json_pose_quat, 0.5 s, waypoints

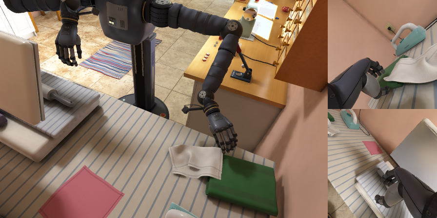R 450 21 232, 0 0 -100, 94 35 0, 40, tips 15 19 124, 21 74 125, 4 75 126, -13 75 122, -28 77 109. L 459 691 59, 42 54 -73, -65 -38 -66, 40, tips 15 -20 124, 21 -74 125, 4 -74 125, -12 -75 122, -27 -77 110. Camera 956 652 723, -63 -27 -73, -44 90 4
{"right": {"position": [0.450, 0.021, 0.232], "rotation": [0.001, -0.572, -0.820, -0.002], "gripper": 0.040, "thumb": [0.015, 0.019, 0.124], "index": [0.021, 0.074, 0.125], "middle": [0.004, 0.075, 0.126], "ring": [-0.013, 0.075, 0.122], "little": [-0.028, 0.077, 0.109]}, "left": {"position": [0.459, 0.691, 0.059], "rotation": [0.361, -0.829, 0.422, -0.068], "gripper": 0.040, "thumb": [0.015, -0.020, 0.124], "index": [0.021, -0.074, 0.125], "middle": [0.004, -0.074, 0.125], "ring": [-0.012, -0.075, 0.122], "little": [-0.027, -0.077, 0.110]}}

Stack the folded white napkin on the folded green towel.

{"right": {"middle": [0.004, 0.075, 0.125]}, "left": {"position": [0.491, 0.699, 0.066], "gripper": 0.039, "thumb": [0.015, -0.021, 0.124], "middle": [0.004, -0.073, 0.125], "ring": [-0.012, -0.072, 0.122], "little": [-0.027, -0.075, 0.110]}}
